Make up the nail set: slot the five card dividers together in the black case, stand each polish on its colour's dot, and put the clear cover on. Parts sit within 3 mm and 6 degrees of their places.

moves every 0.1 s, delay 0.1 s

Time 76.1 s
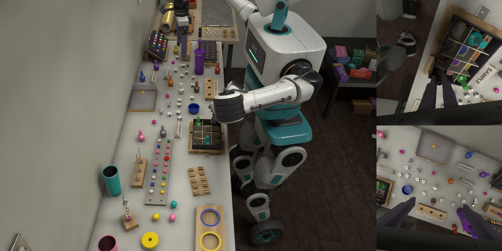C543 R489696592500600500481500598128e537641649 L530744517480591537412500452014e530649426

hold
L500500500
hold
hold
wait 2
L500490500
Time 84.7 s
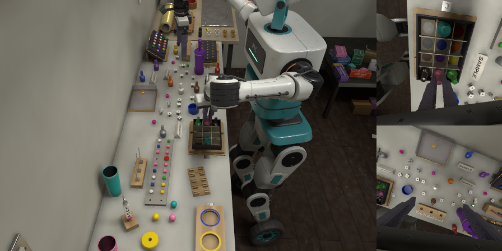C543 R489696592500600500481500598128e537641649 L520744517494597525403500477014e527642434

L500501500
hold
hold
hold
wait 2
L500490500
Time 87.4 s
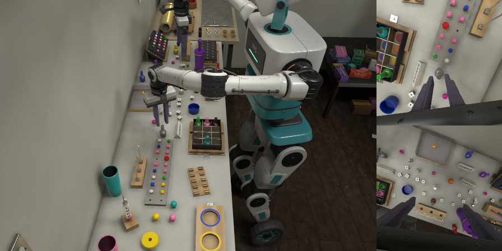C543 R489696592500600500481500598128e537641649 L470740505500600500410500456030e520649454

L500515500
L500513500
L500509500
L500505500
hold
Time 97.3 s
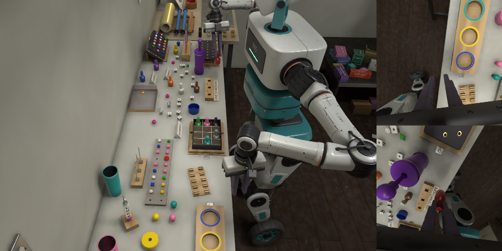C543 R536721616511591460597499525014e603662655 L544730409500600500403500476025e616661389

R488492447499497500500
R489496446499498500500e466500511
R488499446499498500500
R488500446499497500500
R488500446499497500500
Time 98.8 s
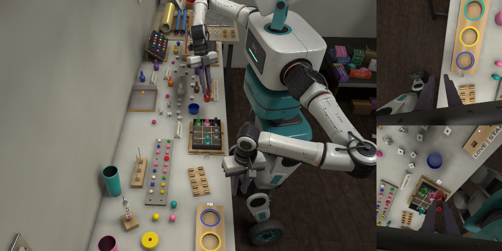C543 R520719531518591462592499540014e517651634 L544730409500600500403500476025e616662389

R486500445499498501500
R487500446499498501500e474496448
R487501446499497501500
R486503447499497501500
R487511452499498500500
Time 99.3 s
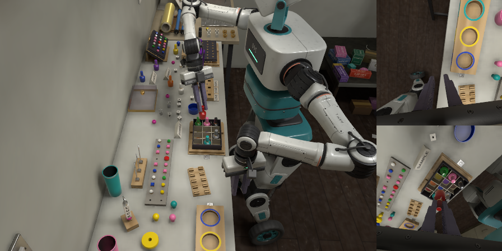C543 R513719499520591463589499546014e499650598 L544730409500600500403500476025e616662389

R489518459499498501500
R492523472
R494526484499499501500
R496523494
R498517498
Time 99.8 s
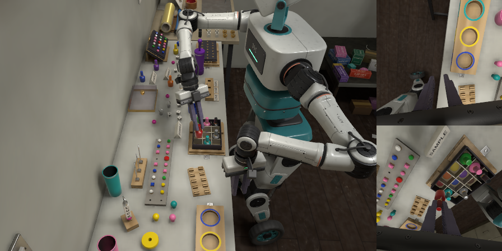C543 R511731485521590463588499548014e497658585 L544730409500600500403500476025e616662389

R499509500
hold
hold
hold
R499505500
R499511500
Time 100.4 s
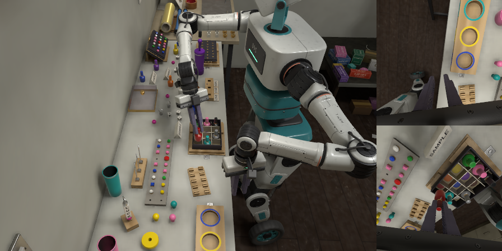C543 R510733485520591463588500548014e497659584 L544730409500600500403500476025e616662389

R500515501
R500515501
R500516500
R500516499e500504496
R499513500e500503497 Le501497500
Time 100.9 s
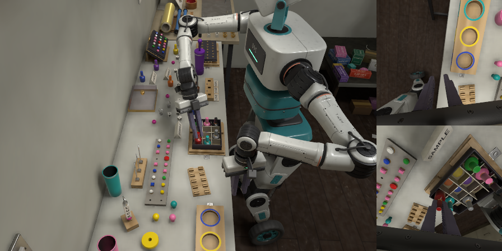C543 R510742485521591463588500548014e497664583 L544730409500600500403500476025e616662389

R500509500500500500511
hold
R500502500
hold
hold
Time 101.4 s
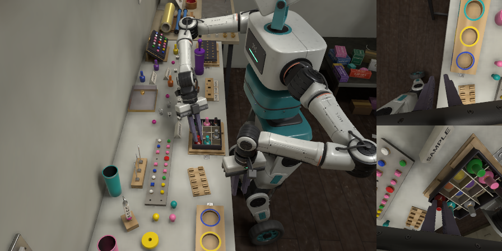C543 R510745485521591463588500548024e498665583 L544730409500600500403500476025e616661389

hold
hold
hold
R500489500
R499477503500501500500
R497473516501506501500
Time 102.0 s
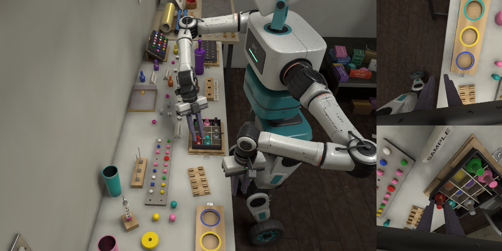C543 R510742485520591463588500548025e498664583 L544730409500600500403500476025e616661389

R494475531503511501500
R492484543504513501500
R491494550504514501500
R491499553504515500500
R491500554504515500500e517490547
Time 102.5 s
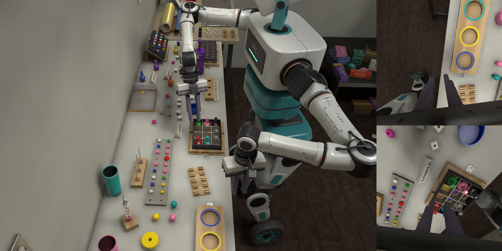C543 R506733506510593464596500527025e499654601 L544730409500600500403500476025e616661389

R491499554504514500500e520490545 Le501500500
R492498554504514500500
R491499554504514500500
R492500554505514500500
R491499554505514500500
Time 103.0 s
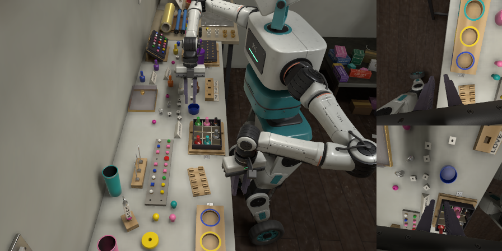C543 R500732536500595469600500499025e511651627 L544730409500600500403500476025e616661389

R492499554504514499500
R492499554504514499500e536499532
R491499554505515499500e534499526
R492499554505515498500e534503523
R492499555504514498500e536504521
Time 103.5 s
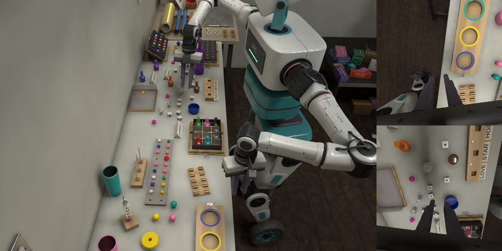C543 R495732566493597477596500472025e530651646 L544730409500600500403500476025e616661389

R492499555504514498500
R492499554504514498500
R492498554504514498500
R492498554504515498500
R492499554504515498500
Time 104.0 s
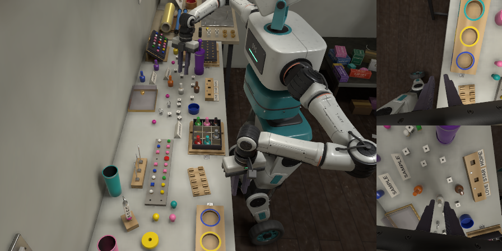C543 R490731596492599485585499447025e549655656 L544730409500600500403500476025e616661389

R492499554504514498500
R493498554504514498500
R493498554504515497500
R493499554503515497500
R493499554503514497500
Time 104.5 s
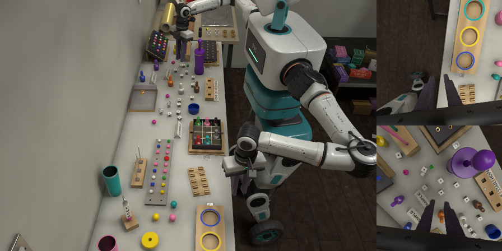C543 R485730625494600493566499425025e558657658 L544730409500600500403500476025e616661389

R493499554503514497500
R493498553503514497500
R493498553503515497500
R493499554503514497500
R492499554502510498500
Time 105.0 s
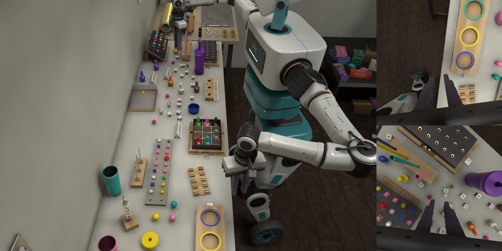C543 R481729655499600498543499410025e557657658 L544730409500600500403500476025e616661389

R492498553502506499500
R492499552e479495494
R492502550e474493491 Le500497499
R494513538
R495523523501500501500
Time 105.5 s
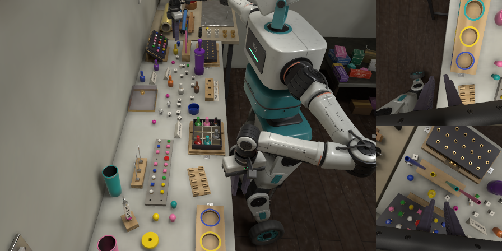C543 R477730683501600499536499407025e546654655 L544730409500600500403500476025e616660389

R497525510
R498520503
R499511501
hold
hold
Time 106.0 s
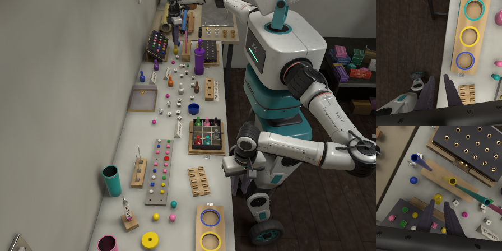C543 R476739687500600500536500407025e540656652 L544730409500600500403500476025e616660389

hold
R500505501
R500510502
R499514502
R499515501
R500513500
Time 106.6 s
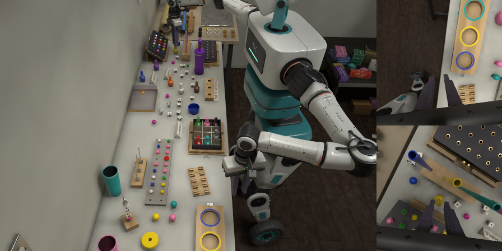C543 R476743688500600500536500407025e539658651 L544730409500600500403500476025e616660389

R500509500
R500505500
hold
hold
R500499500500500500475
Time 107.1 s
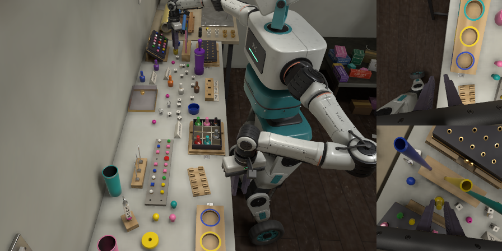C543 R476747688500600500536500407025e537659650 L544730409500600500403500476025e616660389

hold
hold
hold
hold
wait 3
R500492500
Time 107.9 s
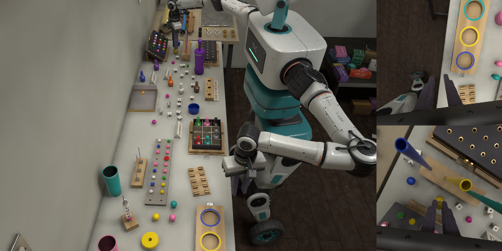C543 R476747688500600500536500407014e537659650 L544730409500600500403500476025e616660389

R500483500
R500472500
R501464498
R502461488
R504462476
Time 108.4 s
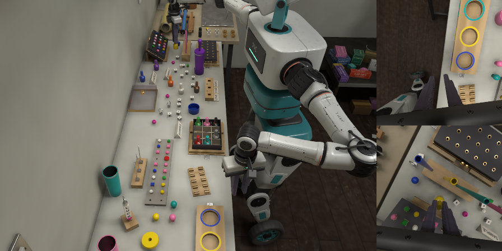C543 R476736688500600500536500407014e541656652 L544730409500600500403500476025e616660389

R507474463
R508488452500499499500
R509497447499495499500
R509500446499491500500
R509501446499488500500
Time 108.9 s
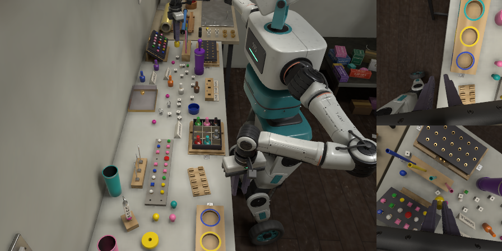C543 R480724667500600501539501408014e554655657 L544730409500600500403500476025e616660389

R509501446499487499500
R509501446498487499500
R509501445498486499500
R509501446499486499500
R509500446499487499500
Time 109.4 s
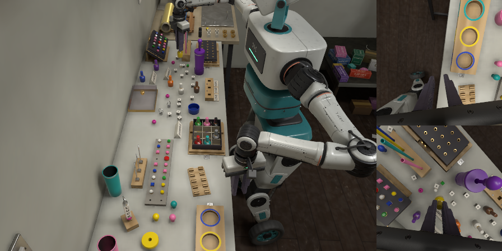C543 R485724638500600501560501420014e557656658 L544730409500600500403500476025e616660389

R509500446499487500500
R509501446499487500500
R509501447499487499500e478493493 Le500500499
R509500447499487499500e474490490
R508499447499487500500e471489488
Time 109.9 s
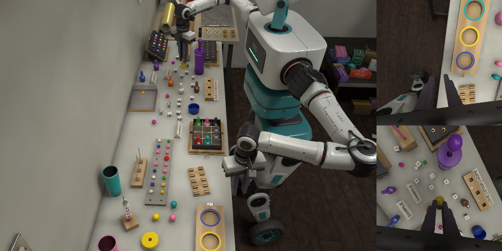C543 R491724605500600501579500439014e545652654 L544730409500600500403500476025e616661389

R509500447499487500500e468491485
R509500448499487500500e465488480
R509500447499487500500e463488476
R509499447499487500500
R509500447499487500500
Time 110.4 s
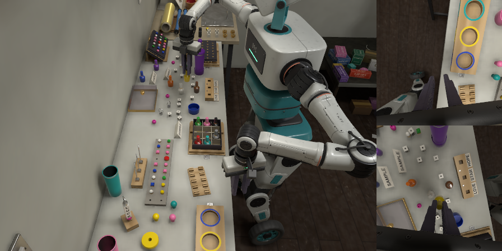C543 R496724579500600500591500458014e530647645 L544730409500600500403500476025e616661389

R509500447499487500500
R509500447499487500500
R509499448500487500500e467491456
R509499447500487500500
R508500447499487500500
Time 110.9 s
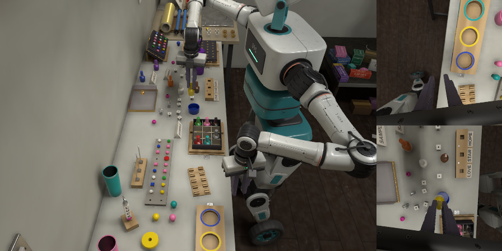C543 R502724550500600501598500482014e510643623 L544730409500600500403500476025e616661389

R508500447499487500500
R508500448499487500500
R509500448499487500500e487500450
R508502452499488500500e492499451
R507506458499489500500
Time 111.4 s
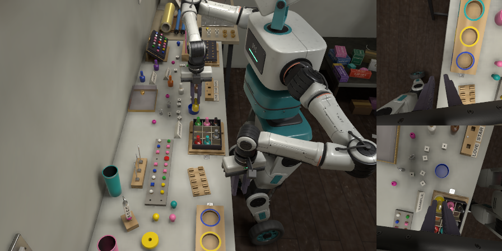C543 R507724521500600500600500507014e499642594 L544730409500600500403500476025e616661389

R505513469499491500500
R503518480499492500500
R501518490
R500515497500498500500
R500508500
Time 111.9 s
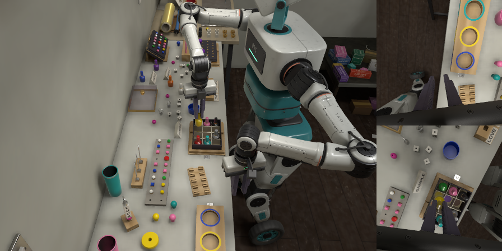C543 R510731506501600500597499523014e498647578 L544730409500600500403500476025e616661389

hold
hold
hold
R500505500
R500510500
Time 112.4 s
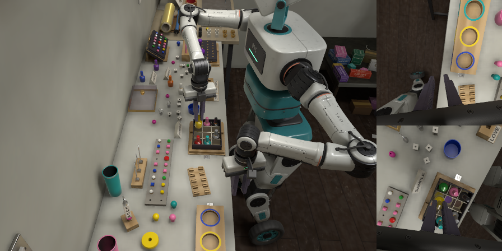C543 R510734506501600500597499524014e498648578 L544730409500600500403500476025e616661389

R500514500
R499516500
R500516500
R500515500
R500513501
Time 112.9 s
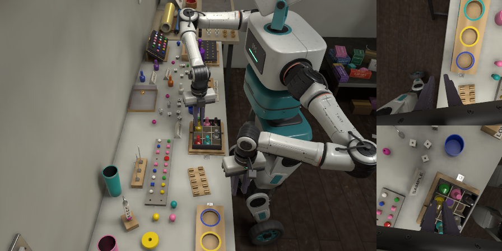C543 R510742506501600500597499524014e497652577 L544730409500600500403500476025e616661389

R500510500499500500511
hold
hold
R500501501
hold
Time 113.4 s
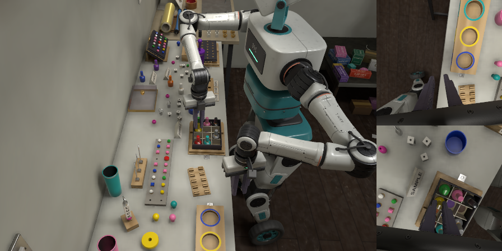C543 R510745506501600499597500524025e497655577 L544730409500600500403500476025e616661389

hold
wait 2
R500488500
R498477502500501500500
R490475515498505500500
R481481530496510499500
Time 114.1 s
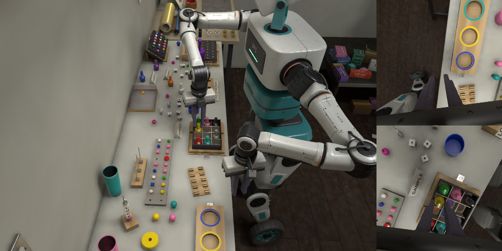C543 R509739507500600499597500522025e497651582 L544730409500600500403500476025e616661389

R474489540495513499500
R472496545495513499500
R471500546495512500500e515499554
R470500546496513500505
R470500545496513501500
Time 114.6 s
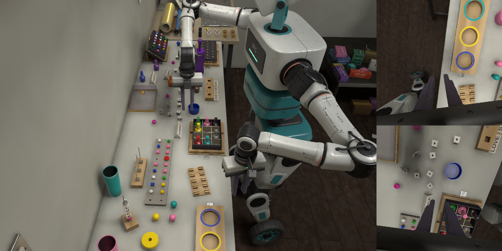C543 R496735527501599490600500501025e501650607 L544730409500600500403500476025e617661389

R470500545495513501500
R470500546495513501500
R469500546496513501500
R469500546496513501500
R470500546496513502500
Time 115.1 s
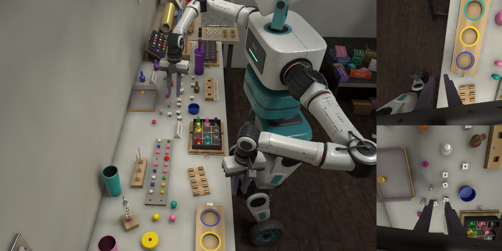C543 R478735552496598481597500477030e514652631 L544730409500600500403500476025e617661389

R470500546496513502500e522500521
R469499546496512502500
R468499546496512503500
R469499546496513503500
R469499546496513503500
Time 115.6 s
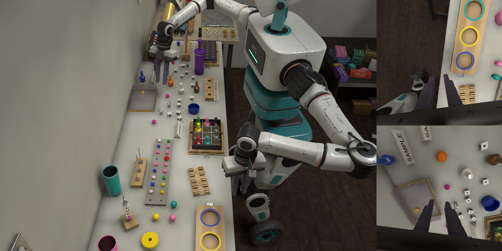C543 R461734577487596474589500454030e525654642 L544730409500600500403500476025e617662389

R469500547496513503500
R469500547496513503500
R469500546497513504500e502500502
R472501541498512504500
R477503535498510503500
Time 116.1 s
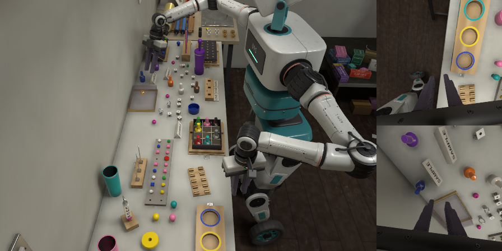C543 R442734605474592472573500432030e529656645 L544730409500600500403500476025e616661389

R483508524498507502500
R489510515499505502500
R495507507500503502500
hold
hold
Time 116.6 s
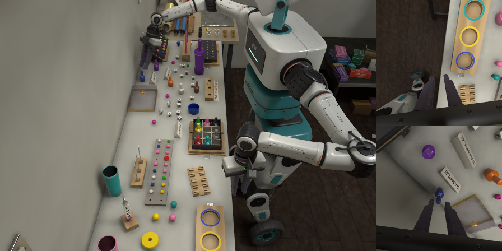C543 R435738615469591472566500425030e528658645 L544730409500600500403500476025e616661389

R498506498
R495513496
R494517495
R494517495
R495514497
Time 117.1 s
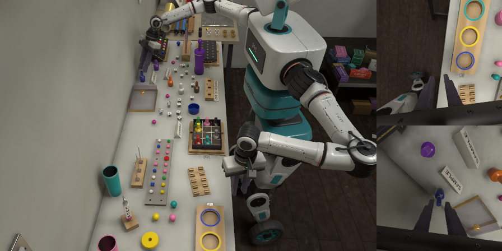C543 R433743613468591472566500425030e525661642 L544730409500600500403500476025e616661389

R497510497
R498505499
hold
R500500500
R500500500500500500470
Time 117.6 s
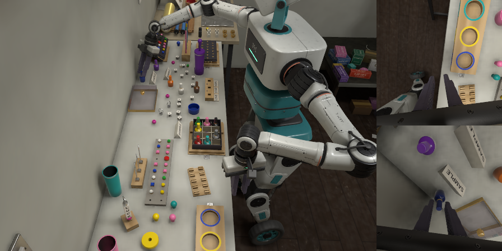C543 R432747612468591472566500425030e524662641 L544730409500600500403500476025e616661389

hold
hold
hold
hold
hold
R500492500
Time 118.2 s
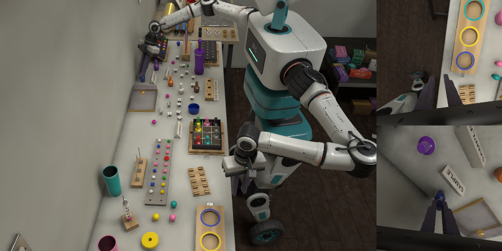C543 R432747612468591472566500425014e524662641 L544730409500600500403500476025e616661389

R501482499
R502471497500497500500
R505464493500494500500
R512463483500492500500
R520466471500490500500
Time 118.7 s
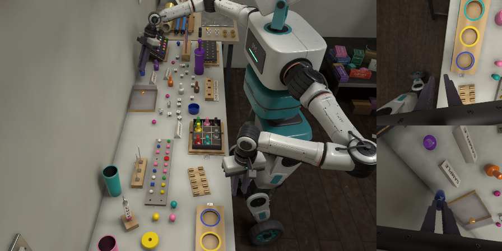C543 R433733610470591470570500429014e526658643 L544730409500600500403500476025e616661389

R527475462500489499500
R530485458499489499500e509492505
R532493455499489499500
R533498455499489499500
R532500454500489500500
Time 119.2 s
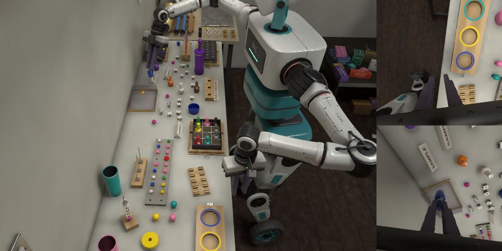C543 R450724588477591465583500444014e531653647 L544730409500600500403500476025e616661389

R532500454500489500500
R532500454499489500500
R532500455499489499500e492496494
R532500455500489499500
R532500455500489500500
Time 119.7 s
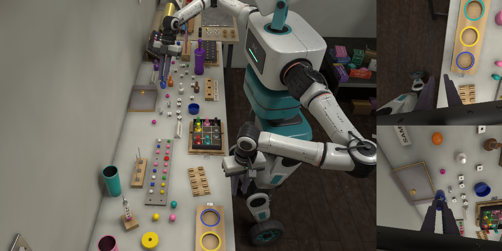C543 R468724564484591461593500463014e529653645 L544730409500600500403500476025e616661389

R533500455499489500500
R533500455499489499500
R532500456500489499500
R532499456500489500500e478495479
R532499455499489500500e477493475
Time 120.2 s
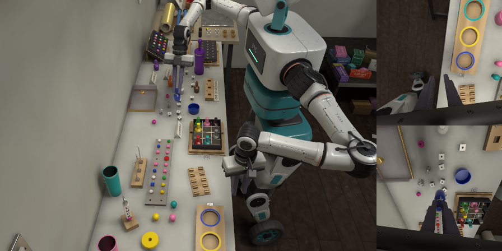C543 R486724539493591459599500483014e520652637 L544730409500600500403500476025e616661389

R532500455499489500500
R532500455500489500500
R532499456500489500500
R533500456499489500500
R532500456499489499500
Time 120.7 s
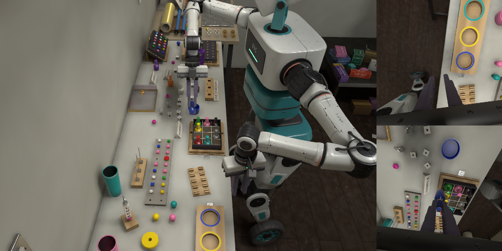C543 R505724515501591458600500504014e507650619 L544730409500600500403500476025e616661389

R529502459499490500500
R526505464499491500500e487499461
R520512474499493500500e492504468
R513518483500494500500 Le501501500
R506519492500496500500
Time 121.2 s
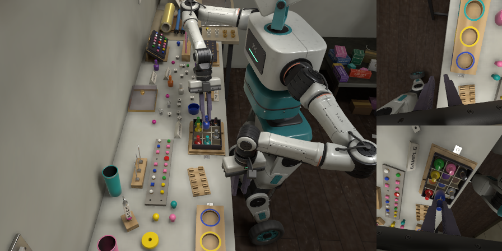C543 R520729496509591459598500522014e498652595 L544730409500600500403500476025e617662389

R502514497
R500509500
R499503501500500500500
hold
hold
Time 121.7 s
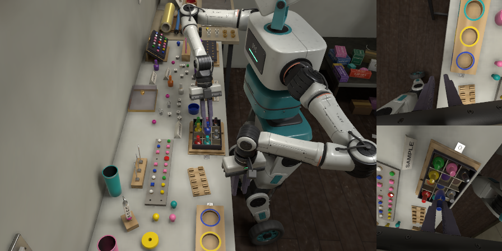C543 R520733495510591459597500524014e498654594 L544730409500600500403500476025e616661389

R500504500
R500509500
R501514500
R500516500
R500516500
R500515500
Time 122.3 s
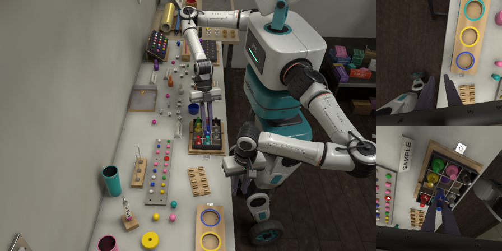C543 R520740495510591459597500524014e498659593 L544730409500600500403500476025e616661389

R500512500
R500509500500500500511
R500505500
hold
hold
